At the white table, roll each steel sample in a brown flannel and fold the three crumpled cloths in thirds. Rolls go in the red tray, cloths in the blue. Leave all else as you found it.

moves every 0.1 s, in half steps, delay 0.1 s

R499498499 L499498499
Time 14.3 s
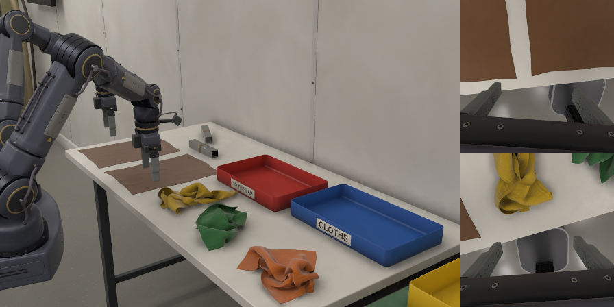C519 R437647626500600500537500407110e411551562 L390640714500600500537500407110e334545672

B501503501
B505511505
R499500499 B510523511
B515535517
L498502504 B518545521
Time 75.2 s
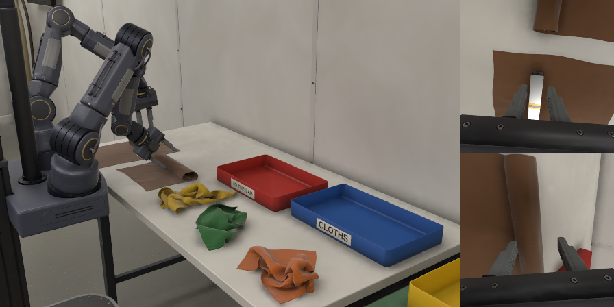C519 R441665713559571538559430540062e426556662 L414651760508600505417510445030e345548751

R496486496481500529500
R496494498481500529500
R497500500482500528500
R499502499482500528500
R500502497482500525500
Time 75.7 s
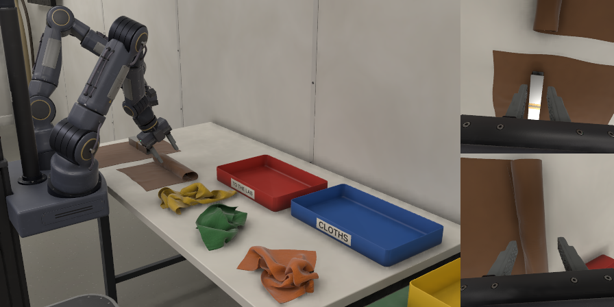C519 R441663713538589525574455549062e424550650 L414651760508600505417510445030e345548751

R501504499481500526500
R503504500482500528500
R504502502482500528500
R504502502481500526500
R507502504482500528500
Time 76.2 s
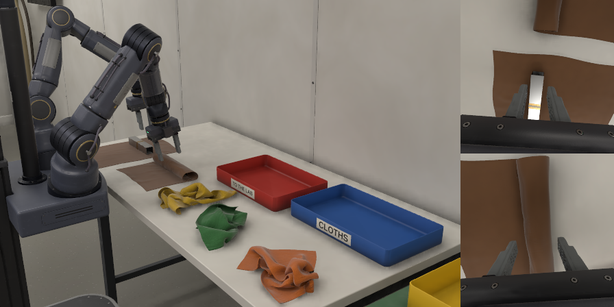C519 R442664714515598509582482554062e434555648 L414651760508600505417510445030e345548751

R507502504484500527500
R504500502490498515500
hold
R499498499500500500500
hold
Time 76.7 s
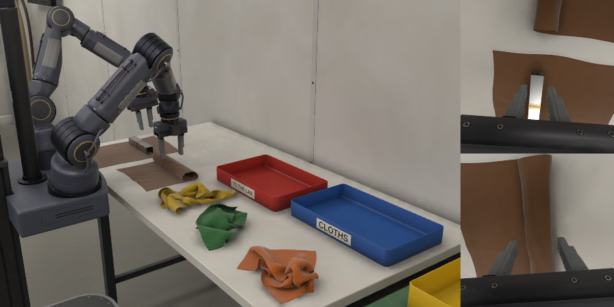C519 R443664714500600499583500556062e441562650 L414651760508600505417510445030e345548751

R499502499
R497516497
R496530498
R496534498
R497528497
R497520497501500499500
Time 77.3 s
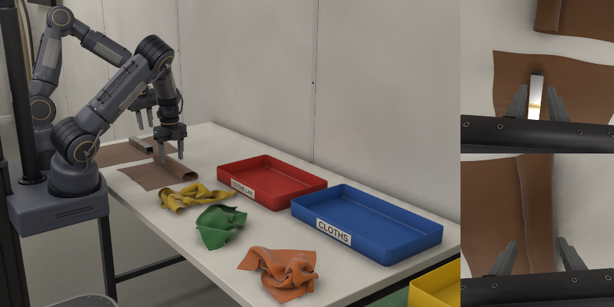C519 R443670715500600500583500555062e442564652 L414651760508600505417510445030e345548751

R499512499501500499493
R500504500
R503500500
hold
R499500499500500500493
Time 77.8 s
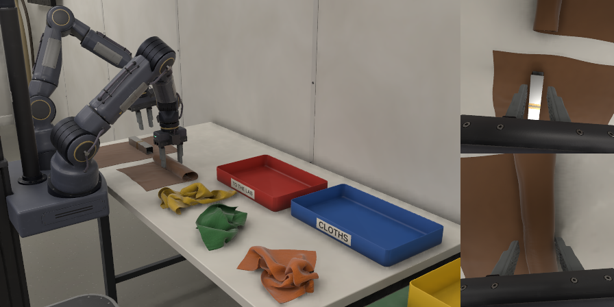C519 R443673714501600500583500555055e443565653 L414651760508600505417510445030e345548751

hold
R499498499500500500493
hold
R499498499501500501493
hold
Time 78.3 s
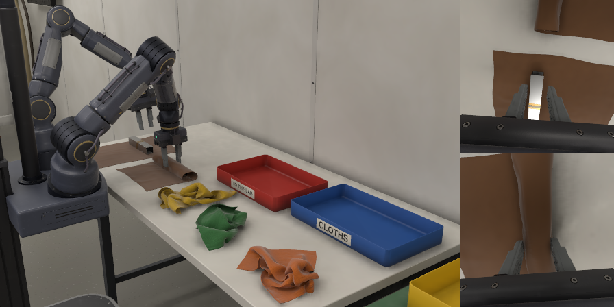C519 R443673714500600500583500555041e443565653 L414651760508600505417510445030e345548751

R499500499500500500493
hold
hold
hold
R499498499500500500493
R499498499500500500504
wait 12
R499492499507500487500
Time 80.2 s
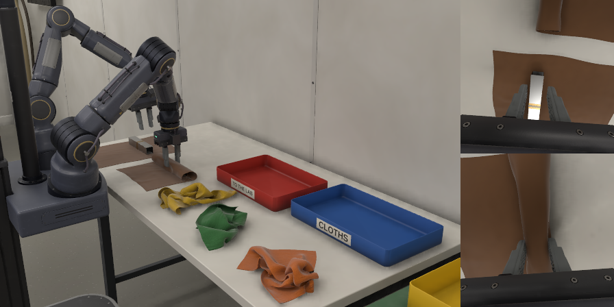C519 R443673715500600500583500555033e443565653 L414651760508600505417510445030e345548751

R499486499516500476500
R500486500519500471500
R500490500519500471500
R501492501519500471500
R500494500518500472500
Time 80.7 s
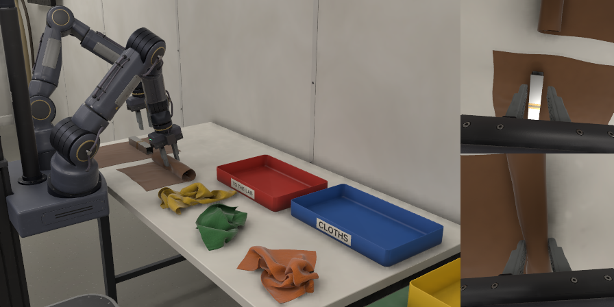C519 R443671715519598512581478554033e434558653 L414651760508600505417510445030e345548751

R500494500518500472500
R501496499519500474500
R503496500520500472500
R503498500519502471500
R501498501519502471500
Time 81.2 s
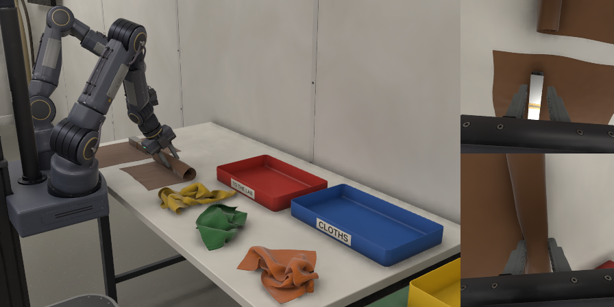C519 R444670715541587528572450548033e421552659 L414651760508600505417510445030e345548751

R501496501520500472500
R501498501520500472500
R501498501519500471500
R500502500519500471500
R497504500519500474500
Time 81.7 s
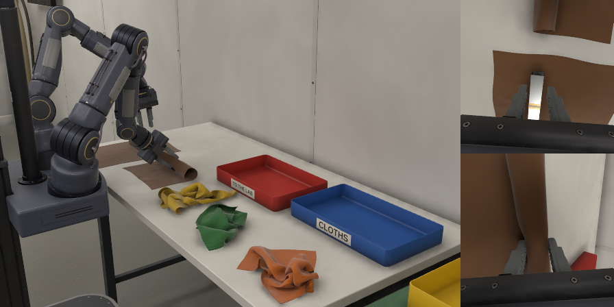C519 R444671715562567540556426537033e422557669 L414651760508600505417510445030e345548751

R497502500512500483500
hold
R500498497
hold
hold
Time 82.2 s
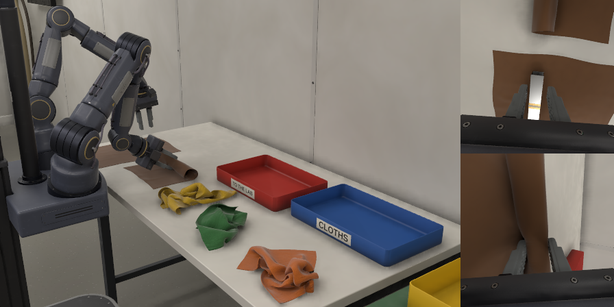C519 R444671716569556546547417531033e422564677 L414651760508600505417510445030e345548751

hold
R500498497501500499510
R501498499500500500506
R501496499500500500500
hold
R497498497
R493496496
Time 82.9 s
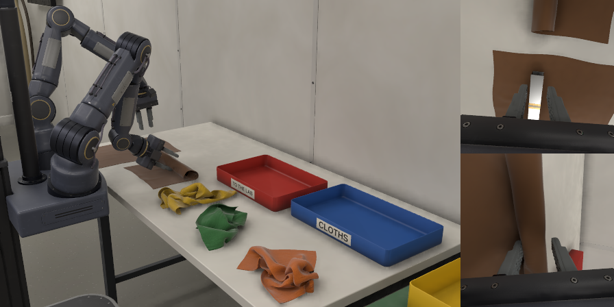C519 R444671716569556546546417531043e422563676 L414651760508600505417510445030e345548751

R487492493
R485488490
R486484488499500501523
R492482491493500513500
R494480494485500522500
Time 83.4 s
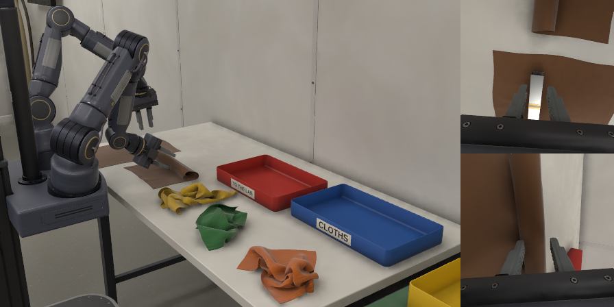C519 R442669714569556546547417531039e420561675 L414651760508600505417510445030e345548751

R497476494481500529500
R496474496480500531500
R496480496480500531500
R494486497481500529500
R496494498482500528500
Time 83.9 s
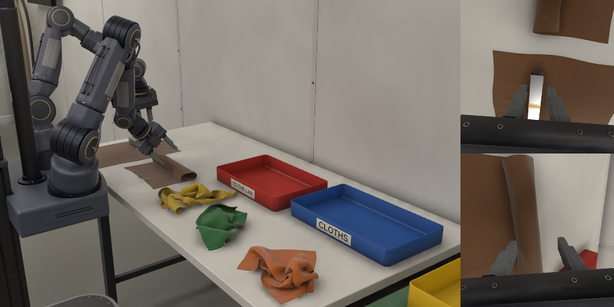C519 R441664713553578535565437543062e417549657 L414651760508600505417510445030e345548751

R497500500482500528500
R500504497482500528500
R501504499482500528500
R501504499481500526500
R501504501481498526500
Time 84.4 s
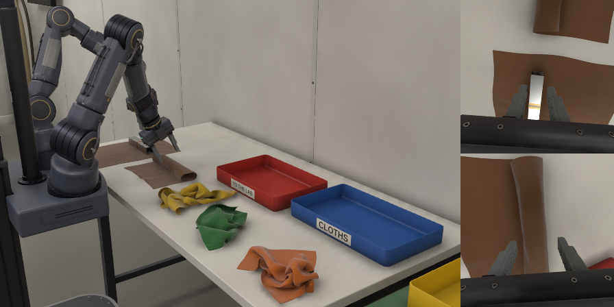C519 R441663713532593521578462550062e422549651 L414651760508600505417510445030e345548751

R503502500482498528500
R504502502482500528500
R506502503482500528500
R507500504484500524500
R504500502490500515500
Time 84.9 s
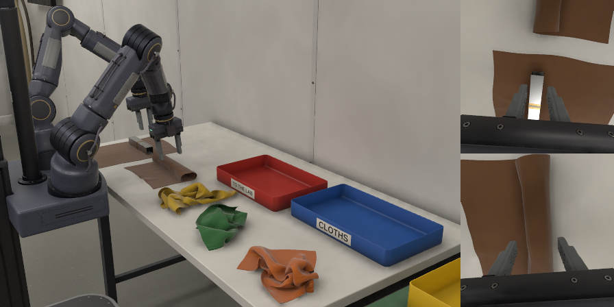C519 R442664714507600505583491555062e435557650 L414651760508600505417510445030e345548751

hold
hold
R499498499500500500500
hold
hold
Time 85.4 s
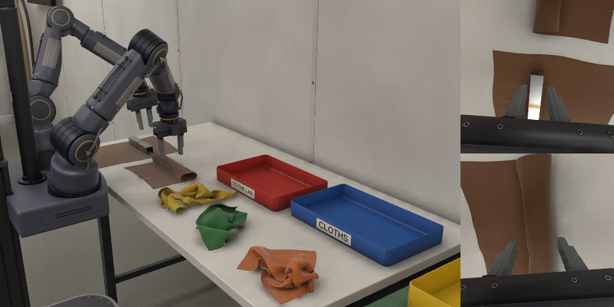C519 R443664715500600500584500555062e438560651 L414651760508600505417510445030e345548751

R499516499
R497532497
R497536497
R497528497
R497520497
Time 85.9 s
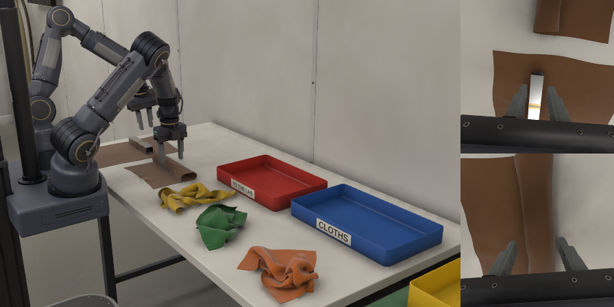C519 R443670715500600500584500555062e439562653 L414651760508600505417510445030e345548751

R499512499500498500493
R501506499
R503502500
hold
R500498500
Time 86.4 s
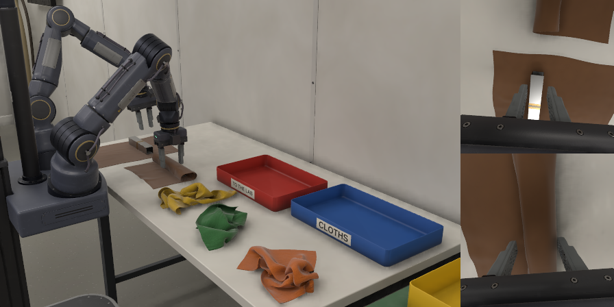C519 R443673714500600500583500556062e440563655 L414651760508600505417510445030e345548751

R499498499500500500493
R499498499
R499498499500500500493
hold
R499498499500500500493
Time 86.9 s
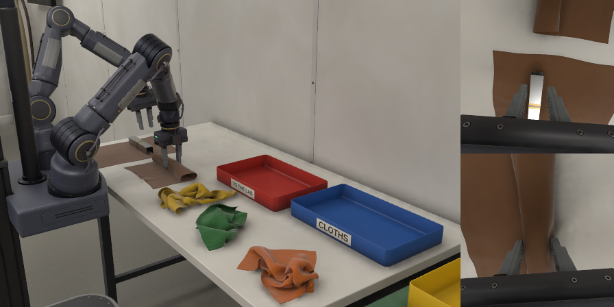C519 R443673715500600500583500556041e440563655 L414651760508600505417510445030e345548751

hold
R499498499500500500493
hold
hold
hold
R499494499507500487493
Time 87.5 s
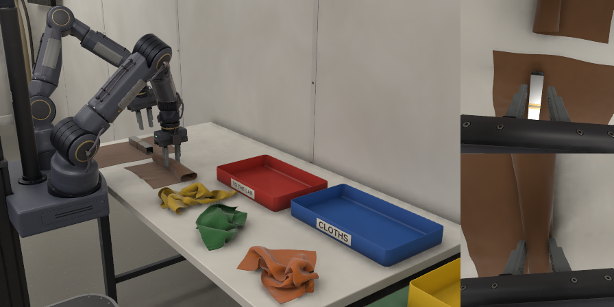C519 R443673715500600500583500556033e440563655 L414651760508600505417510445030e345548751

R499488499516500476504
R499486499519500471500
R500490500519500471500
R501494501518500472500
R501494501518500472500
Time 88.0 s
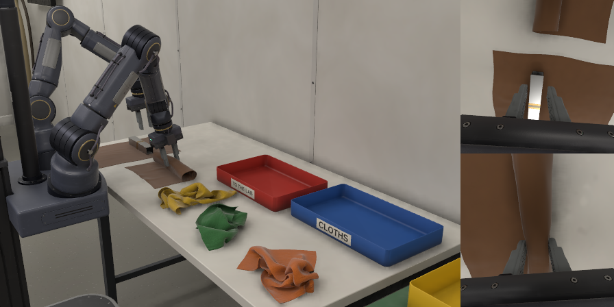C519 R443671715518598512581478554033e431556655 L414651760508600505417510445030e345548751

R503494500519500471500
R501494499519500471500
R501496499519502474500
R501498499519502474500
R501498499518500472500
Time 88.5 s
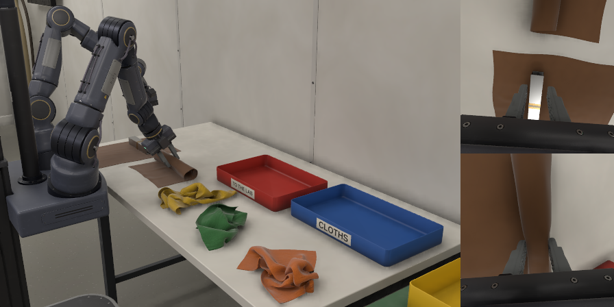C519 R444670715542587527572450548033e412550664 L414651760508600505417510445030e345548751

R501498501519500471500
R503498503520500472500
R500498503520500472500
R499500501520500472500e503538555
R500504500519500474500
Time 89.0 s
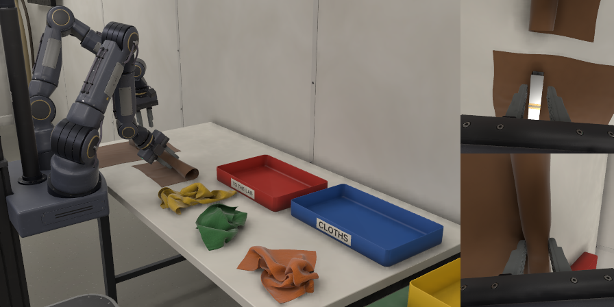C519 R444671715561568540557427538033e414555672 L414651760508600505417510445030e345548751

R500504500513500482500
R499500499
hold
hold
hold
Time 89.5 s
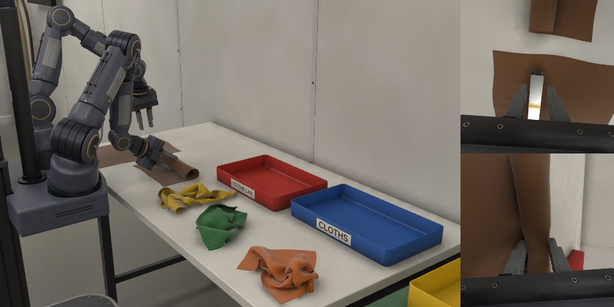C519 R444672716569556546547417531033e414562680 L414651760508600505417510445030e346548751

R501498499500500500510
R501496499500500500506
hold
hold
R493494496
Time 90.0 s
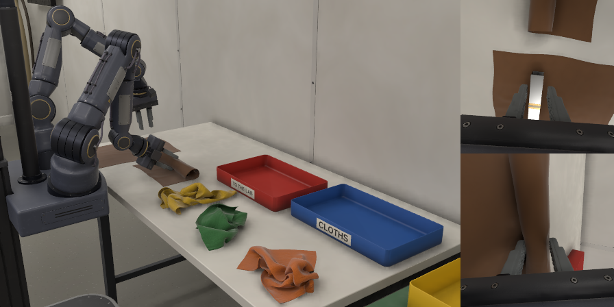C519 R444671716569556546547417531042e414561680 L414651760508600505417510445030e346548751

R489492491
R486488488
R486484488499500501523
R490482493491500511500
R494480494485500522500
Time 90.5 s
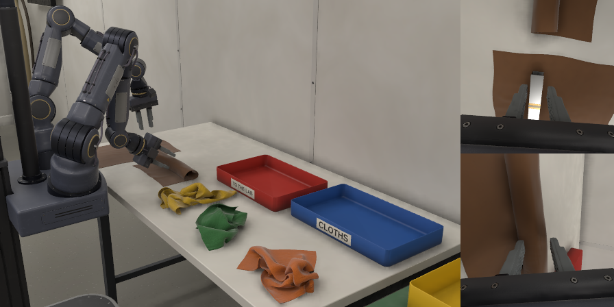C519 R442669714568557545548418532039e412559678 L414651760508600505417510445030e346548751

R497476494481500529500
R496476493480500531500
R496480496480500531500
R494486497481500529500
R496494498482500528500
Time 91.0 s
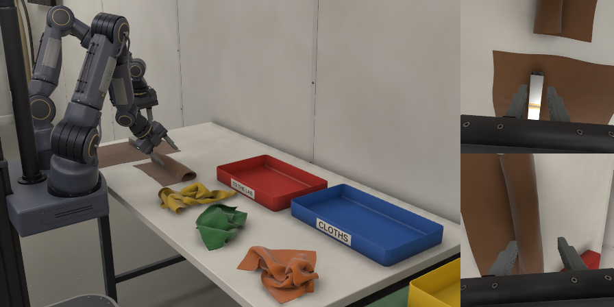C519 R441664713551580533566440544062e409547661 L414651760508600505417510445030e346548751

R497498500482500528500
R500504500482500528500
R501504499482500528500
R501504499481500526500
R501502499481498526500
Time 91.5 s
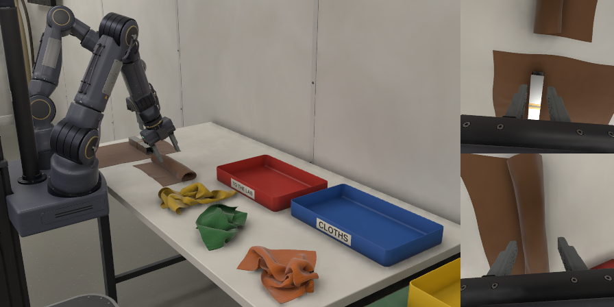C519 R441664713529594519578465551062e417547654 L414651760508600505417510445030e346548751

R501502501482498528500
R504502502482500528500
R506502503482500528500
R507502504484500524500
R504500502490500515500
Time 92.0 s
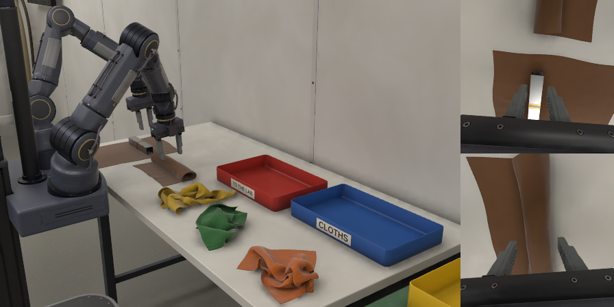C519 R443664714505600503583494555062e431555652 L414651760508600505417510445030e346548751

hold
hold
hold
hold
Re513510493
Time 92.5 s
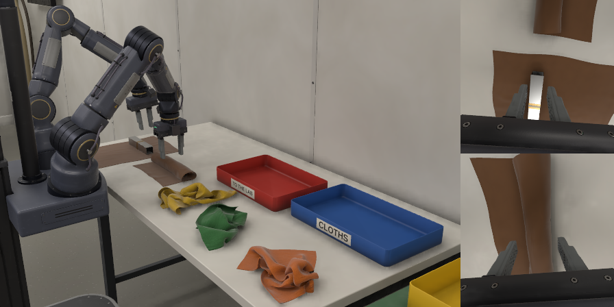C519 R443664714500600500583500555062e434557653 L414651760508600505417510445030e345548751

R499500499e530520485
R499500499e539526480
Re539530480
Re540532478
Re540534481
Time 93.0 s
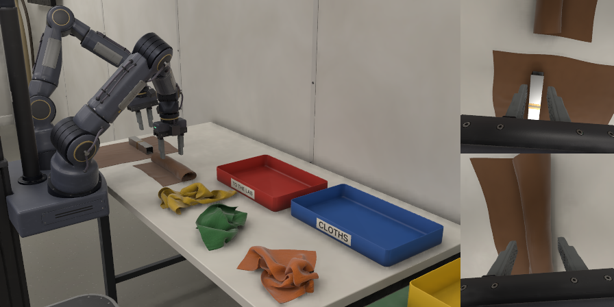C519 R443665715500600500583500555062e441562650 L414651760508600505417510445030e345548751

Re533528485
hold
hold
hold
R497514497
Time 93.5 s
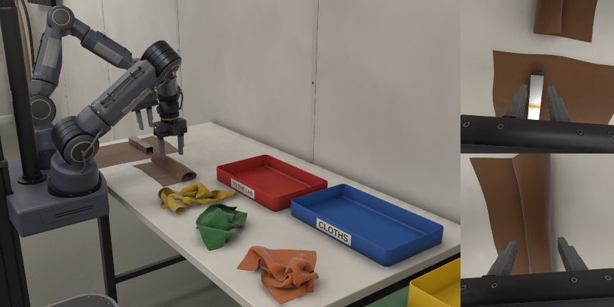C519 R443665715500600500583500555062e447567646 L414651760508600505417510445030e346548751

R497530497
R496536498
R496530498
R496520498
R499512499500500500493
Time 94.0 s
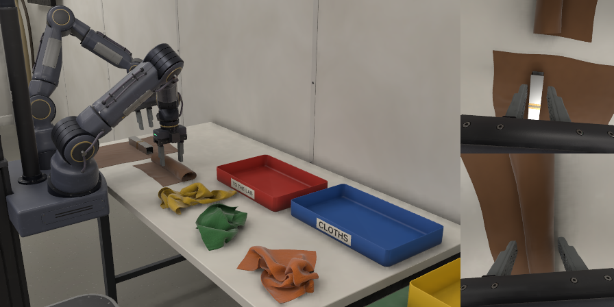C519 R442672714500600500583500555062e448570649 L414651760508600505417510445030e346548751

hold
R503500500
hold
R500498500500500500493
hold
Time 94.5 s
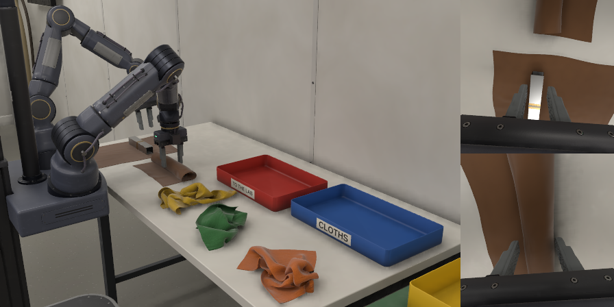C519 R443673715500600500583500555049e449571650 L414651760508600505417510445030e345548751

R499500499500498500493
hold
R499498499501500501493
R499498499
R499498499500500500493
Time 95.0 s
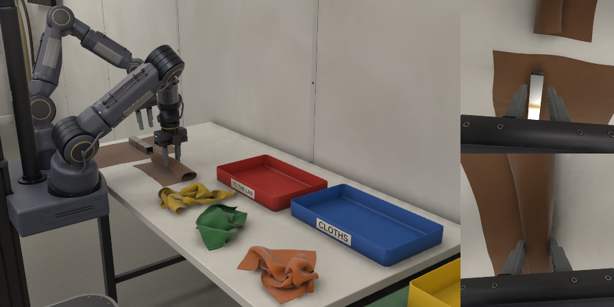C519 R443673715499600500583500556035e449571650 L414651760508600505417510445030e345548751

hold
R499498499500500500493
R499498499500500500504
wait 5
R500494497507500487500
R500488497516500476500
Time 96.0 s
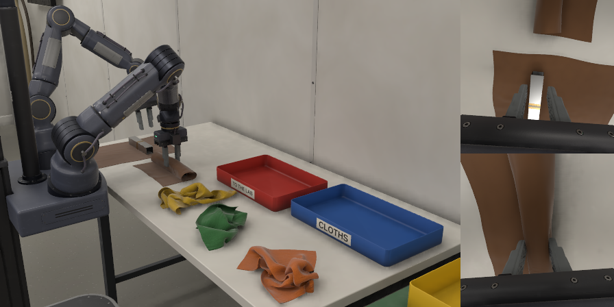C519 R443673715500600500583500556034e449571650 L414651760508600505417510445030e345548751

R499486499519500471500
R500490500519500471500
R500494503519500474500e467470506
R501494501519500474500
R501496499518500472500
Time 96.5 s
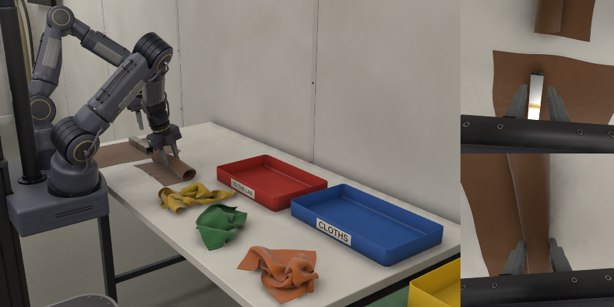C519 R443671715523596515580473554034e440561649 L414651760508600505417510445030e345548751

R501496499518500472500
R500496500519500471500
R501496501519500471500
R501498501519500471500
R504498502520502472500
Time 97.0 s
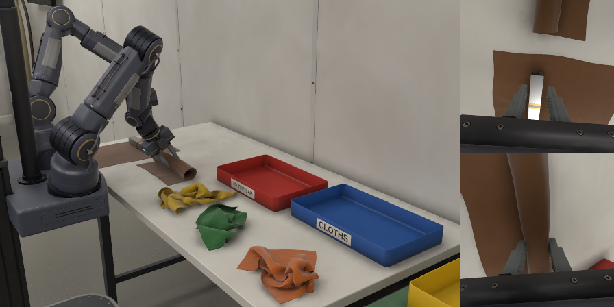C519 R444671715545584530569446547034e434558655 L414651760508600505417510445030e345548751

R501498501520500472500
R500498500519500471500
R500502500519500471500
R500502500519500474500
R499502499512500483500
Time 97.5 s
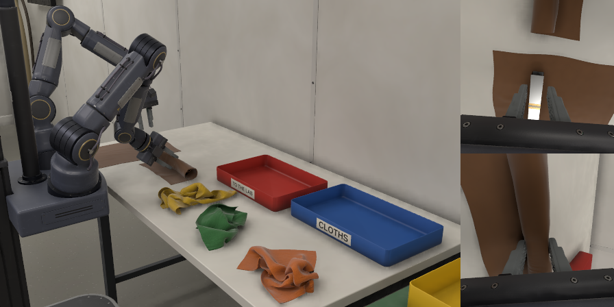C519 R444671715564563543553423536034e435565666 L414651760508600505417510445030e345548751

R499498499
hold
hold
hold
R500498500501500499510
R500498500501500499506
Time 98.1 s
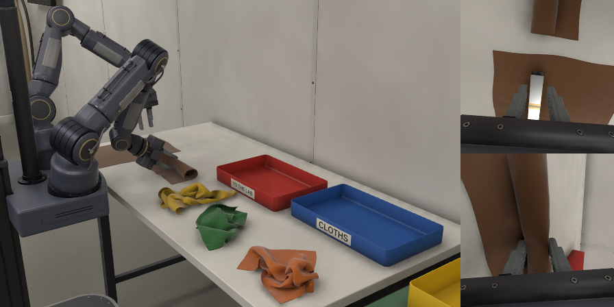C519 R444671716569557546547417532034e435569671 L414651760508600505417510445030e345548751

hold
R499496496
R494494494
R489490491
R485486490
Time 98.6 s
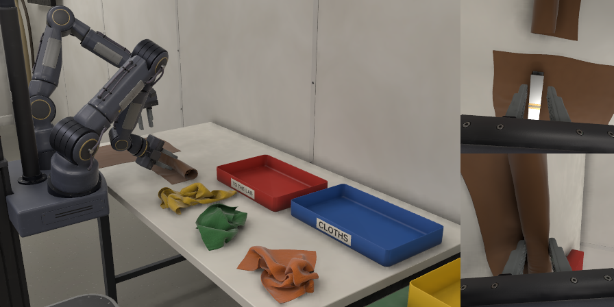C519 R444671715569556546547417531034e435569671 L414651760508600505417510445030e345548751

R486482488499500501528
R490480493493500513500
R494480494484500524500
R497478494481500529500
R494476494480500531500
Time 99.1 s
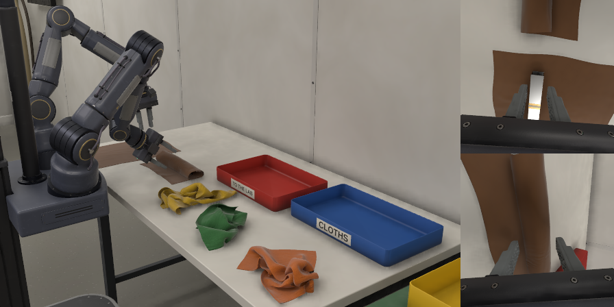C519 R441667713562566541555425537062e433562663 L414651760508600505417510445030e345548751

R494480497480500531500
R496486498481500529500
R496494498482500528500
R497500497482500528500
R499502499482500528500
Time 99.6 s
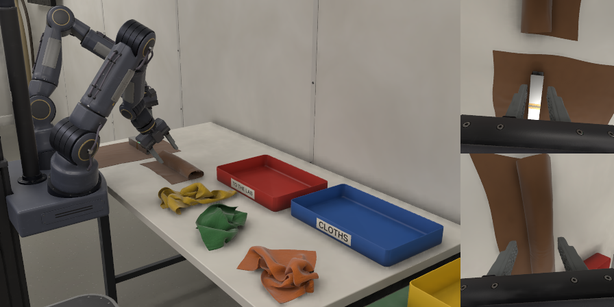C519 R440663713542586528572450548062e429552649 L414651760508600505417510445030e346548751

R501502499482500528500
R501504499481500526500
R503504500481500526500
R503502503482500528500
R506502503482500528500
